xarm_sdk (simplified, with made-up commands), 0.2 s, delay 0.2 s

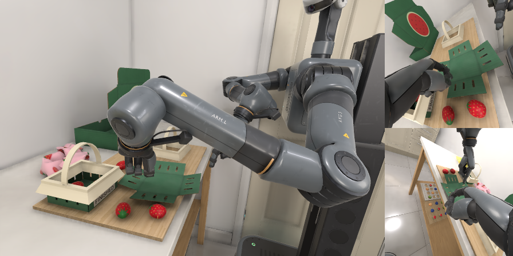R 301 271 887, 0 0 -100, 67 74 0, 0, tips 35 77 94, 30 110 120, 6 40 65, -13 37 59. L 465 485 873, 1 0 -100, -57 82 0, 0, tips 35 -77 94, 29 -107 123, 6 -41 65, -13 -38 59. Base. Camera 228 859 1141, 30 -92 -27, -94 -33 7
right.set_servo_cartesian([300.8, 270.7, 887.1, -179.8, 0.1, 137.8])
right.set_gripper_position(0)
right.move_thumb(35.4, 76.9, 94.0)
right.move_index(29.5, 109.9, 120.5)
right.move_middle(5.6, 40.0, 65.0)
right.move_ring(-13.0, 37.2, 59.4)
left.set_servo_cartesian([464.5, 485.1, 873.2, -179.8, 0.3, -145.0])
left.set_gripper_position(0)
left.move_thumb(35.0, -77.4, 94.4)
left.move_index(29.2, -107.0, 123.0)
left.move_middle(5.6, -40.6, 64.8)
left.move_ring(-13.0, -37.6, 59.1)
base.move(0.0, 0.0, 0.0)

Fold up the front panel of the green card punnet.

right.set_servo_cartesian([300.8, 271.0, 887.9, -179.9, 0.1, 137.8])
right.move_thumb(35.5, 76.9, 94.0)
right.move_index(29.2, 110.5, 120.8)
right.move_middle(5.6, 39.6, 65.4)
right.move_ring(-12.8, 37.2, 59.3)
left.set_servo_cartesian([459.7, 483.3, 838.3, -180.2, 0.0, -144.5])
left.move_thumb(34.9, -77.6, 94.3)
left.move_index(30.0, -110.9, 120.5)
left.move_middle(5.6, -40.2, 65.4)
left.move_ring(-12.8, -37.7, 59.0)
